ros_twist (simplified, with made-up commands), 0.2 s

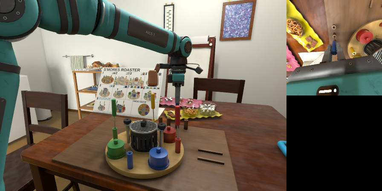R 717 -305 149, 0 0 -100, -97 -24 0, 15. Camera 36 -459 359, 87 41 -27, 42 -91 -3

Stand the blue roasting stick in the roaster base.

twist: {linear: {x: 0.001, y: -0.002, z: 0.049}, angular: {x: 0.00, y: 0.02, z: 0.00}}
gripper: {position: 0.009}
